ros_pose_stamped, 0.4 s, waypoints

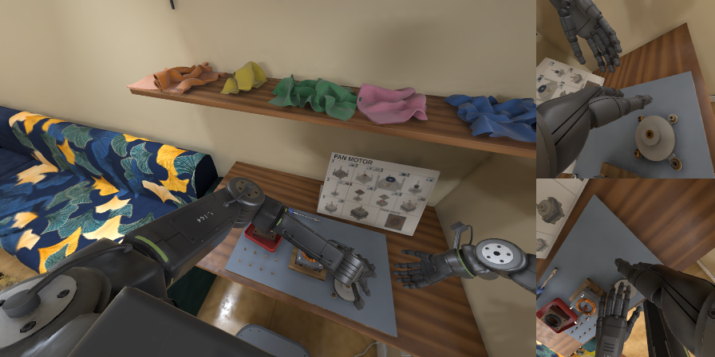R 438 -260 218, 0 94 -34, 0 -34 -94, 25, tips 58 74 73, 27 108 93, 5 115 98, -17 109 94, -38 91 81. L 384 -180 120, -1 1 -100, -60 80 1, 45, tips 60 -47 91, 24 -102 98, 5 -108 102, -15 -88 101, -35 -81 87. Base. Camera 131 24 753, 66 23 -71, 33 -94 0
right_pose: {position: {x: 0.4383, y: -0.2602, z: 0.2182}, orientation: {x: -0.819, y: 0.001, z: -0.001, w: 0.573}}
right_gripper: {position: 0.0254}
right_thumb: {thumb_x: 0.0579, thumb_y: 0.0735, thumb_z: 0.0728}
right_index: {index_x: 0.0267, index_y: 0.1078, index_z: 0.0928}
right_middle: {middle_x: 0.0048, middle_y: 0.1151, middle_z: 0.0979}
right_ring: {ring_x: -0.0173, ring_y: 0.1086, ring_z: 0.0935}
right_little: {little_x: -0.0380, little_y: 0.0914, little_z: 0.0813}
left_pose: {position: {x: 0.3840, y: -0.1801, z: 0.1205}, orientation: {x: 0.317, y: -0.948, z: -0.003, w: 0.002}}
left_gripper: {position: 0.0454}
left_thumb: {thumb_x: 0.0602, thumb_y: -0.0466, thumb_z: 0.0910}
left_index: {index_x: 0.0240, index_y: -0.1016, index_z: 0.0981}
left_middle: {middle_x: 0.0049, middle_y: -0.1077, middle_z: 0.1016}
left_ring: {ring_x: -0.0154, ring_y: -0.0883, ring_z: 0.1008}
left_little: {little_x: -0.0354, little_y: -0.0812, little_z: 0.0872}
base: {forward: 0.0000, left: 0.0000, turn_left: 0.000}

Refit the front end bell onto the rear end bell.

right_pose: {position: {x: 0.4378, y: -0.2601, z: 0.2180}, orientation: {x: -0.820, y: 0.000, z: -0.002, w: 0.573}}
right_thumb: {thumb_x: 0.0581, thumb_y: 0.0737, thumb_z: 0.0728}
right_index: {index_x: 0.0267, index_y: 0.1075, index_z: 0.0934}
right_middle: {middle_x: 0.0049, middle_y: 0.1143, middle_z: 0.0986}
right_ring: {ring_x: -0.0173, ring_y: 0.1080, ring_z: 0.0942}
right_little: {little_x: -0.0381, little_y: 0.0915, little_z: 0.0812}
left_pose: {position: {x: 0.3835, y: -0.1804, z: 0.1212}, orientation: {x: 0.320, y: -0.948, z: -0.001, w: 0.003}}
left_gripper: {position: 0.0803}
left_thumb: {thumb_x: 0.0138, thumb_y: 0.0108, thumb_z: 0.1028}
left_index: {index_x: 0.0200, index_y: -0.0896, index_z: 0.1041}
left_middle: {middle_x: 0.0049, middle_y: -0.0897, middle_z: 0.1057}
left_ring: {ring_x: -0.0087, ring_y: -0.0337, ring_z: 0.0565}
left_little: {little_x: -0.0174, little_y: -0.0322, little_z: 0.0532}
base: {forward: -0.0005, left: 0.0000, turn_left: 0.000}
